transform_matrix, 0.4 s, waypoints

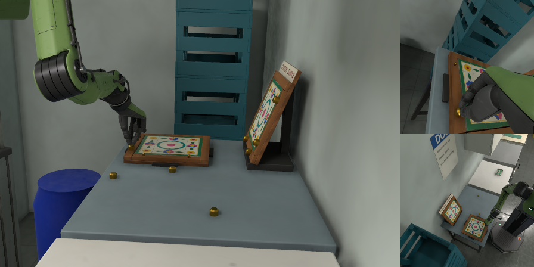R 300 -267 898, 0 0 -100, 97 -23 0, 0, tips 15 41 125, 24 51 126, 6 51 125, -10 40 66. Base. Camera -822 -852 1283, 92 29 -27, 31 -95 3
matrix: 0.233 0.973 0.001 0.300 0.973 -0.233 -0.001 -0.267 -0.001 0.001 -1.000 0.898; gripper: 0.000; thumb: 0.015 0.041 0.125; index: 0.024 0.051 0.126; middle: 0.006 0.051 0.125; ring: -0.010 0.040 0.066
base: 0.000 0.000 0.000

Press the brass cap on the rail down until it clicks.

matrix: 0.233 0.972 0.001 0.299 0.972 -0.233 -0.002 -0.268 -0.002 0.001 -1.000 0.889; thumb: 0.015 0.044 0.123; index: 0.023 0.048 0.124; middle: 0.006 0.048 0.124; ring: -0.010 0.040 0.062
